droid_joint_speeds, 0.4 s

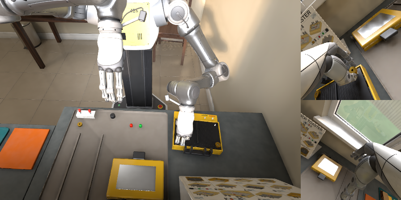R joints 106 40 -67 98 -104 94 -100, 561 39 443, 0 0 -100, 100 0 0, 104, tips 9 -10 133, 25 112 135, 7 113 135, -11 113 131. L joints 14 42 -30 128 19 -85 47, 549 263 86, -1 0 -100, -100 3 1, 16, tips 16 -34 134, 26 -67 135, 6 -65 135, -11 -47 60. Torso joints 723. Base. Camera 949 150 836, -64 -3 -77, -4 100 0

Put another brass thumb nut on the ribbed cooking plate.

[0.00, 0.00, 0.00, 0.00, 0.00, 0.00, 0.00, 0.00, 0.000, 0.000, 0.000, 0.000, 0.000, 0.000, 0.000, 0.000, 0.000, 0.000, 0.000, 0.000, -0.01, 0.00, 0.00, -0.01, -0.01, 0.01, 0.00, 0.99, 0.000, 0.000, 0.000, 0.000, 0.000, 0.000, 0.000, 0.000, 0.000, 0.000, 0.000, 0.000, 0.000, 0.000, 0.000, 0.000]
